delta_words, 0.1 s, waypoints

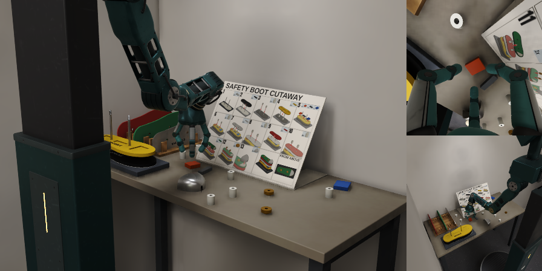R -37 540 1749, -1 100 0, 88 1 -47, 55, tips 0 -36 152, 31 18 153, -31 18 153. Base. Camera 662, 0 27 96, 100 0 0

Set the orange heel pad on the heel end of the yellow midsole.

R right 3 down 8 near 2 tipaway 0 open 1t500500500i500501500m499500500 B500500500
